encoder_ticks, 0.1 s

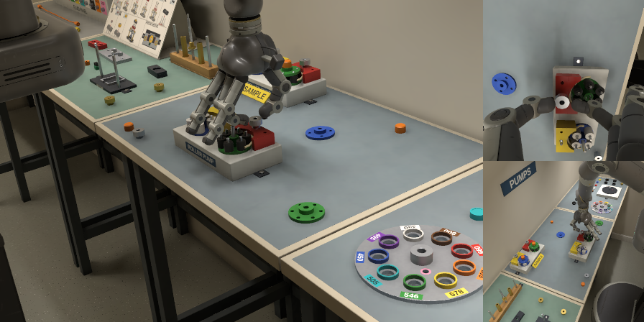R joints -36 54 -48 125 62 45 102, 479 -52 84, 0 0 -100, -100 2 0, 26, tips 0 -26 158, 30 118 163, 0 23 160, -30 121 160. Torso joints 925. Base. Camera -175 -1113 602, 45 78 -44, 84 -54 -10
1643,2658,1499,3468,2750,2563,3213,26,0,-26,158,30,118,163,0,23,160,-30,121,160,925,0,0,2048

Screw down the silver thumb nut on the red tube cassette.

1693,2617,1557,3468,2708,2504,2954,26,0,-26,158,30,124,158,0,24,160,-30,125,157,925,0,0,2048
